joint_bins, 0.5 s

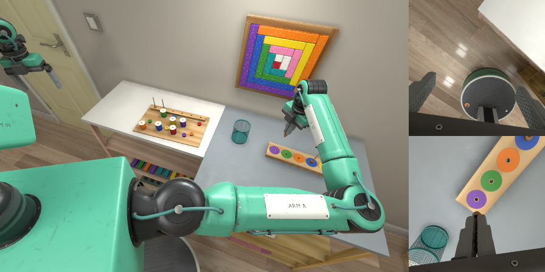R joints 119 104 -107 95 -95 101 -113, 367 -715 165, 1 1 -100, -97 -25 -2, 3. L joints 110 40 -97 87 -75 97 -133, 637 237 296, 0 0 -100, 0 -100 0, 110. Torso joints 636. Base. Camera -77 -271 753, 62 -13 -77, -17 -98 2

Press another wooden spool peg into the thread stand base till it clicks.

122 145 116 98 117 104 83 0 128 128 128 128 128 128 128 255 128 128 128 128
